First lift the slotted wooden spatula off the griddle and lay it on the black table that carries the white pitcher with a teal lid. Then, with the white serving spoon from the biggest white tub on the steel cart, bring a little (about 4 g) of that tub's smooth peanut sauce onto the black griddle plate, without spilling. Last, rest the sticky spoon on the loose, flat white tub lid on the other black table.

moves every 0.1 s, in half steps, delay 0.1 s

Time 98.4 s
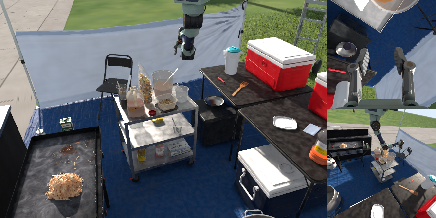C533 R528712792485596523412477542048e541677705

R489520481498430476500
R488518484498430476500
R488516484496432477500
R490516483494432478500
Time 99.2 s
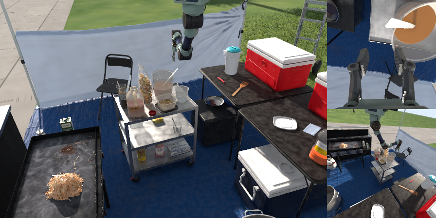C533 R524720784503599510418508443048e535677705

R489516481487430482500
R490516483485430483500
R491516484485434486500
R492514486485438486500
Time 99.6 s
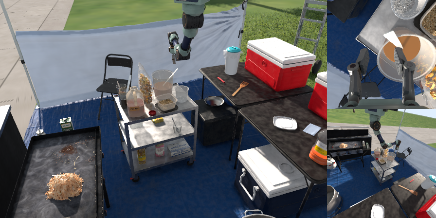C533 R521723781513599504460509409048e532677705

R492512486488446488500
R494510490490460492500
R496506493491472493500
R498502497
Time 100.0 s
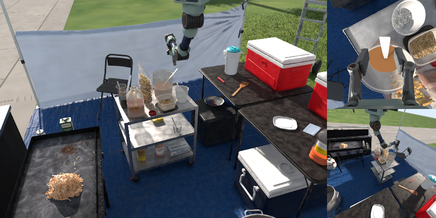C533 R520726778520598501499502400048e530677704

R499502498499496498500
hold
hold
R502516496501504502500
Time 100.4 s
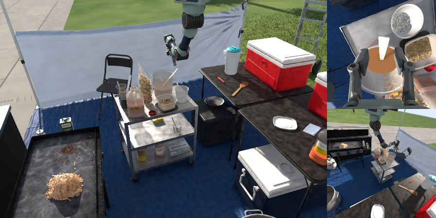C533 R519726777522598501506500400048e529677704

R504534495501508502500
R508548493500510500500
R509550495500510500500
R509550495501508502500
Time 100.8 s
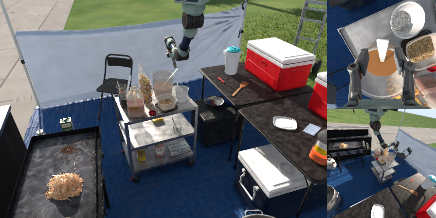C533 R520733777522598500501500400048e530677704

R508544498
R506536499
R504526500
R503514501
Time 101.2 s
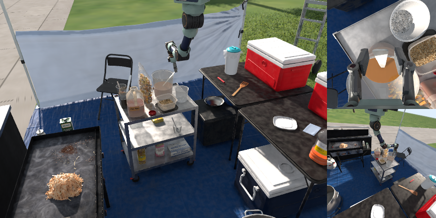C533 R522743776521598499497500400048e531678703

R502506499
hold
hold
hold
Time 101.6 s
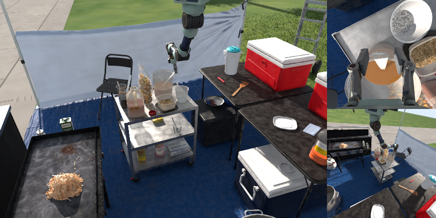C533 R522744776521598500497500400048e531678703

R500500500500500500460
R500500500500500500460
R500500500500500500460
R500498500500500500463
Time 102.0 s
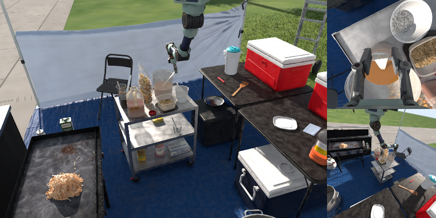C533 R522744776521598500497500400031e531678703

hold
hold
hold
hold
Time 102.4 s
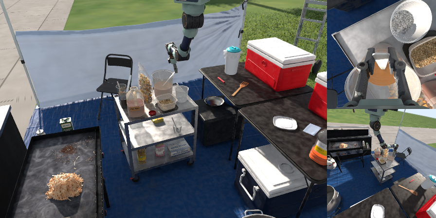C533 R522744776521598500497500400024e531678703

hold
hold
hold
hold
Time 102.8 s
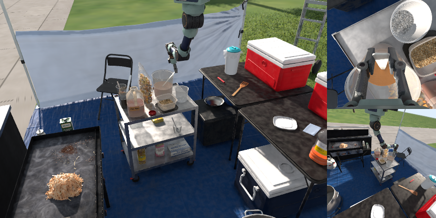C533 R522744776521598500497500400024e531678703

hold
hold
hold
hold
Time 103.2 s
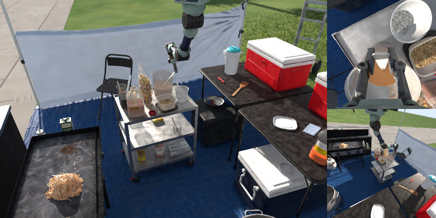C533 R522744776521598500497500400024e531678703

R504490502504494500500
R508480502509488499500
R513472499513482499500
R516466500518478499500
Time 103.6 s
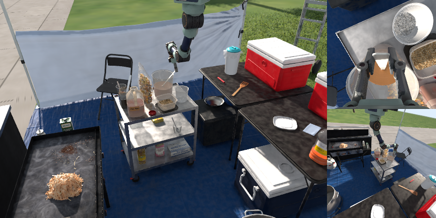C533 R524741776522597505503505400024e532679701

R517464502521474500500
R515466503522472501500
R514470501523472503500
R514472501523472503500
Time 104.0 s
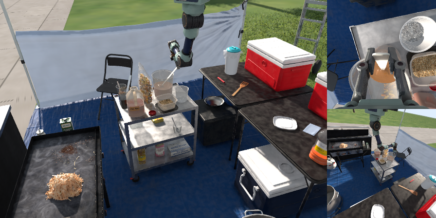C533 R527734776519595524523519405024e535685690

R514470501523472503500
R514470501523472503500
R514470501523474503500
R516468500524472502500
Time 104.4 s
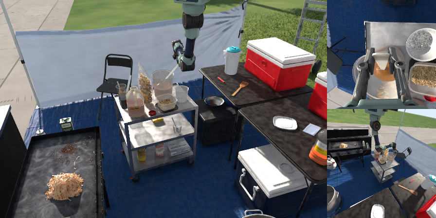C533 R530727776510590542541535416024e539688679

R516468500524474502500
R518468499524474502500
R517468502523474503500
R519468501524474505500
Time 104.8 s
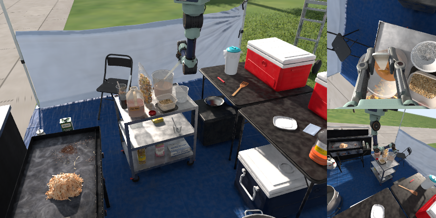C533 R533721776500582557554547431024e542690669

R517468502523476503500
R513474499520480502500
R509480499514484504500
R507486500510490501500
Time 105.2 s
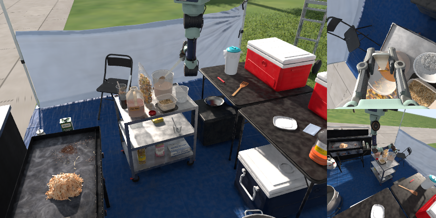C533 R537714776487572568564558450024e544691663

R504494502504494500500
hold
R500500500501500502500
hold
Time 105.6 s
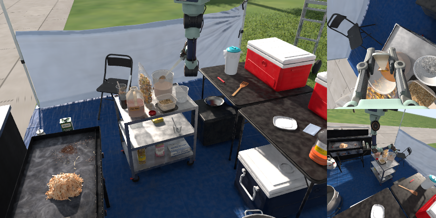C533 R538712776483569570567560456024e544691662

hold
hold
hold
hold
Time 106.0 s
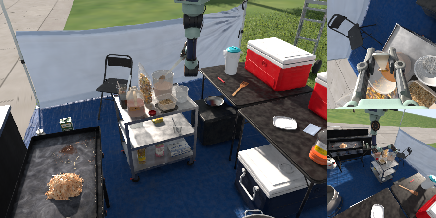C533 R538712776483569570566561456024e544691661

hold
hold
hold
hold
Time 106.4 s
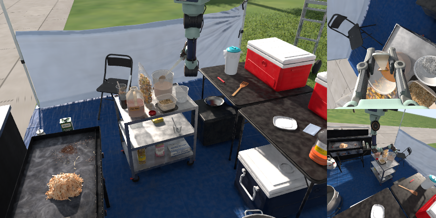C533 R538713776483569570566561456024e544691661

hold
hold
hold
hold
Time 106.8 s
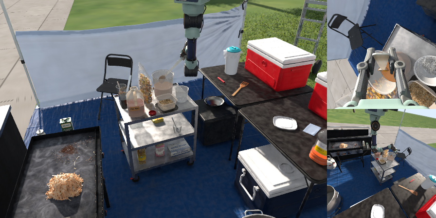C533 R538713776483569570566561456024e544691661

hold
hold
hold
R502500499498502501500
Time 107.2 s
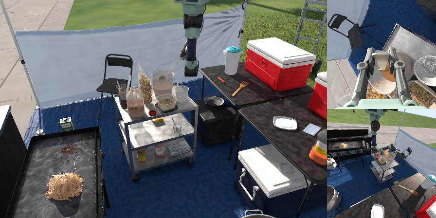C533 R538713776483569570566561456024e544691661

R504502495496506505500
R507506489492512507500
R515510482490518511500
R519510477486524513500
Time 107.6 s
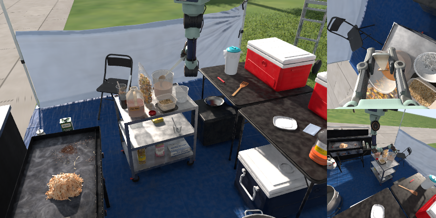C533 R539713774485571568561561450024e544691661

R521512476483528515500
R521514476481528516500
R523514475482528517500
R522514473484528516500
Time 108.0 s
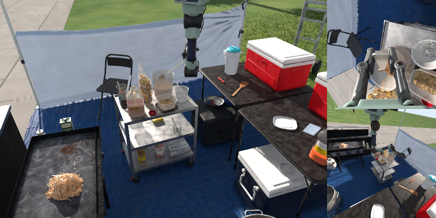C533 R544716769489578562542560432024e544691659

R521514472484528516500
R518514471482528517500
R514516469483528519500
R513518467484526521500
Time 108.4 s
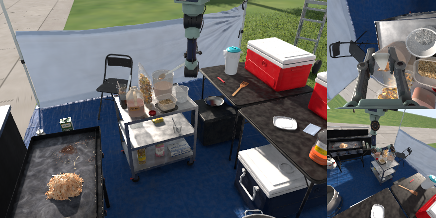C533 R548719763491583555518555418024e544691658

R511520463484524521500
R511520463485526522500
R508520463485526522500
R508520463485524522500
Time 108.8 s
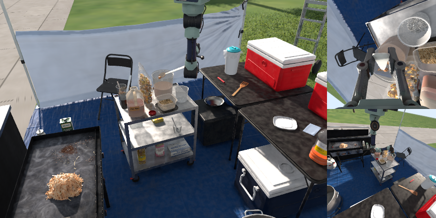C533 R550724755487587547492547412024e543691655

R508520465486524524500
R504522463486524527500
R498522462487522526500
R495522464489522525500
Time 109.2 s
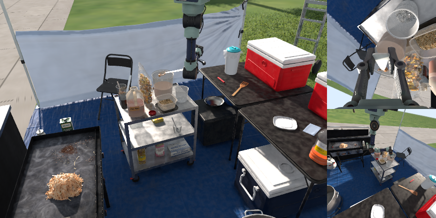C533 R551728747478588542468534411024e542691651

R490526464490522527500
R488526463489520529500
R486526460490520531500
R485526462492520530500
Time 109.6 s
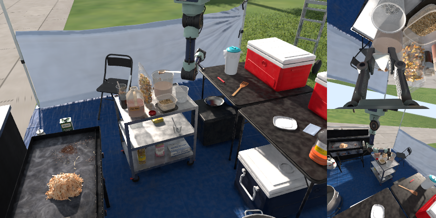C533 R549734739467586540449519416024e539690646

R484524465493518527500
R488520472493516523500
R491516477494512517500
R494510485497508511500
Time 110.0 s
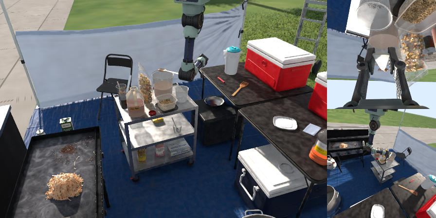C533 R546739732456580541436503424024e535689642

R498506492499504505500
R501502497
hold
hold
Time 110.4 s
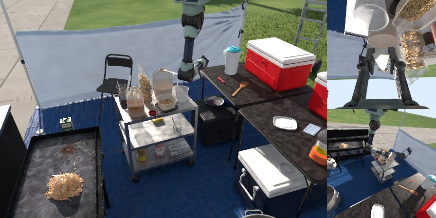C533 R546740730454579541434500425024e534689640

hold
hold
hold
hold
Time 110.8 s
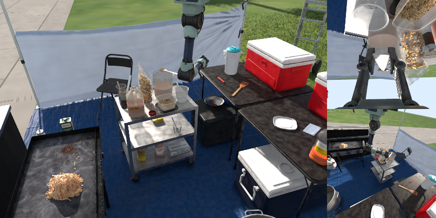C533 R546740730454579541434500425024e534689641

hold
hold
hold
hold
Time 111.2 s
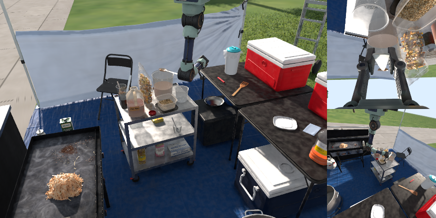C533 R546740730454579541434500425024e534689641

hold
hold
hold
hold
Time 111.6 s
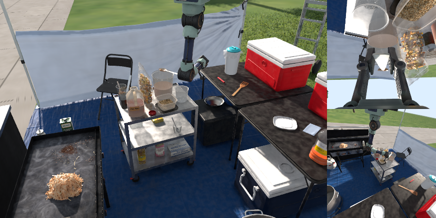C533 R546740730454579541434500425024e534689641

hold
hold
hold
hold
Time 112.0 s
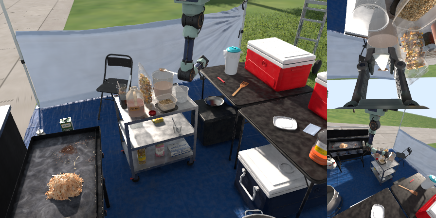C533 R546740730454579541434500425024e534689641

hold
hold
hold
hold
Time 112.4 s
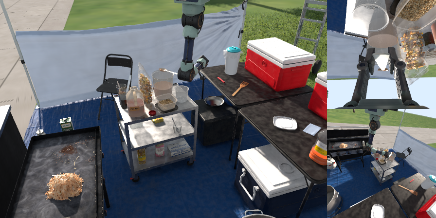C533 R546740730454579541434500425024e534689641

hold
hold
hold
hold
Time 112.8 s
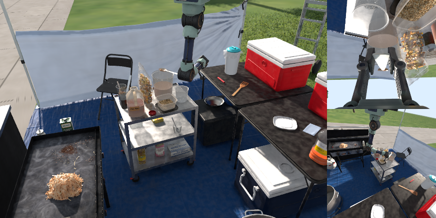C533 R546740730454579541434500425024e534689641

hold
hold
hold
hold
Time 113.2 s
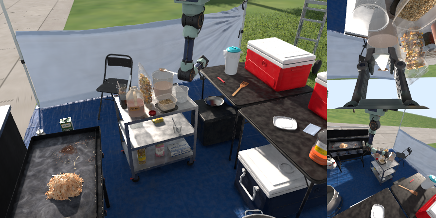C533 R546740730454579541434500425024e534689641

hold
hold
hold
hold
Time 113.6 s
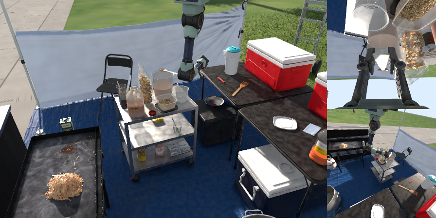C533 R546740730454579541434500425024e534689641

hold
hold
hold
hold
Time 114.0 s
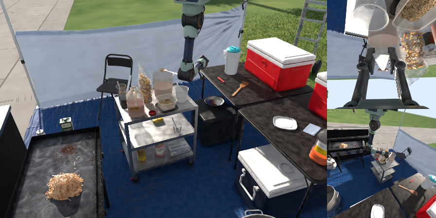C533 R546740730454579541434500425024e534689641

hold
hold
hold
hold
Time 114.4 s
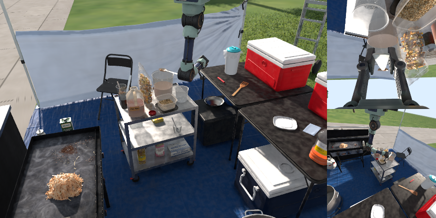C533 R546740730454579541434500425024e534689641

hold
hold
hold
hold
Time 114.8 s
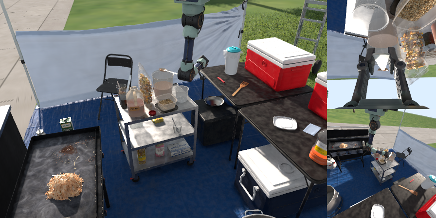C533 R546740730454579541434500425024e534689641

hold
hold
hold
hold
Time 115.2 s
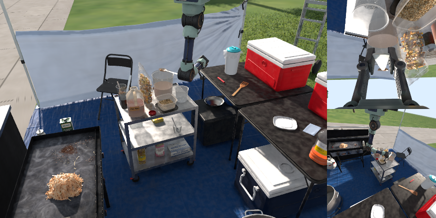C533 R546740730454579541434500425024e534689641

hold
hold
hold
hold
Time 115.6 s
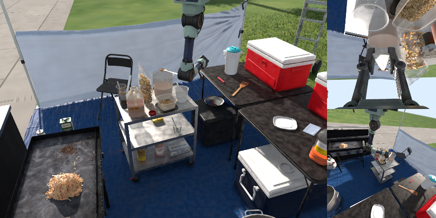C533 R546740730454579541434500425024e534689641

hold
hold
hold
hold
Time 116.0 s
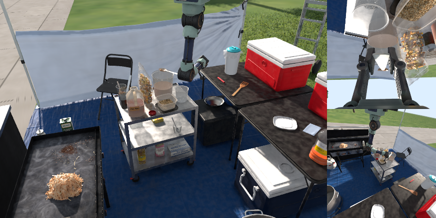C533 R546740730454579541434500425024e534689641

hold
hold
hold
hold
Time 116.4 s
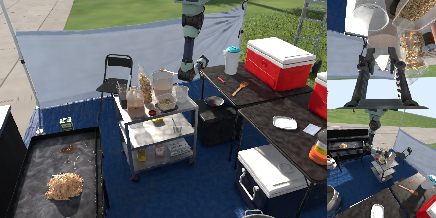C533 R546740730454579541434500425024e534689641

hold
hold
hold
hold
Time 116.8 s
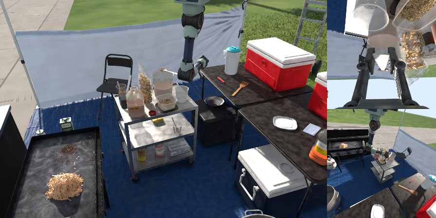C533 R546740730454579541434500425024e534689641

hold
hold
hold
hold
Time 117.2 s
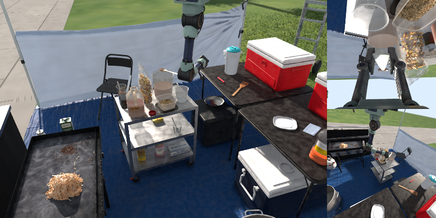C533 R546740730454579541434500425024e534689641

hold
hold
hold
hold
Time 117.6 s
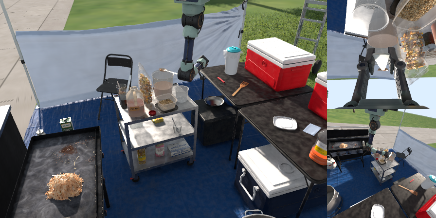C533 R546740730454579541434500425024e534689641

hold
hold
hold
hold
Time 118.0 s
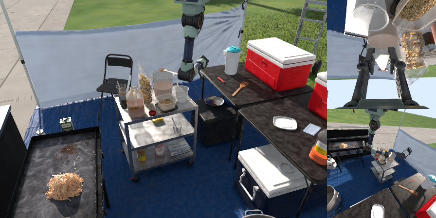C533 R546740730454579541434500425024e534689641

hold
hold
hold
hold
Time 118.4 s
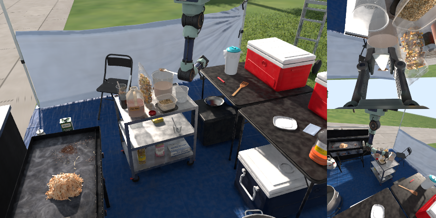C533 R546740730454579541434500425024e534689641

hold
hold
hold
hold
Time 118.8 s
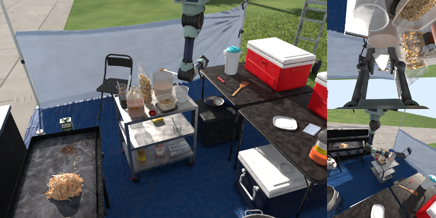C533 R546740730454579541434500425024e534689641

hold
hold
hold
hold
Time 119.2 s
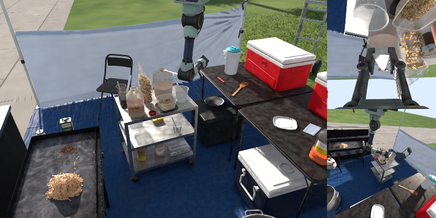C533 R546740730454579541434500425024e534689641

hold
hold
hold
hold
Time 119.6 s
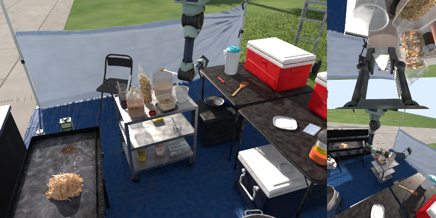C533 R546740730454579541434500425024e534689641

hold
hold
hold
hold
